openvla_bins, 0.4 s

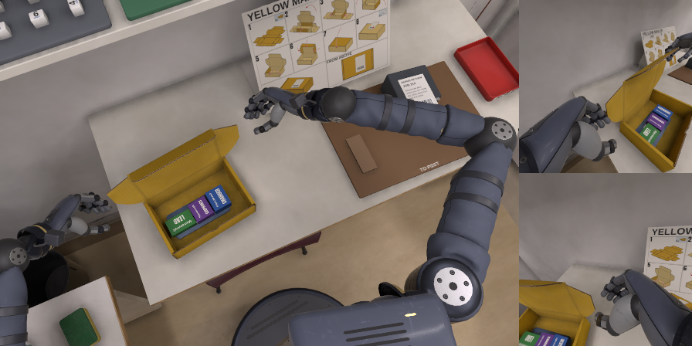R -13 -121 992, -62 55 56, -44 -83 33, 29, tips 15 25 124, 20 69 125, 4 69 125, -12 70 122, -28 72 109. L -350 101 940, 54 24 81, 12 93 -36, 29, tips 15 -25 125, 21 -69 126, 4 -69 125, -13 -69 122, -27 -72 109. Base. Camera 1945, 0 -35 -94

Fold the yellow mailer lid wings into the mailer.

124 128 141 124 128 129 77 128 128 128 128 128 128 128 128 128 128 128 128 128 128 128 117 107 129 135 138 41 78 128 128 128 128 128 128 128 128 128 128 128 128 128 128 128 128 128 128
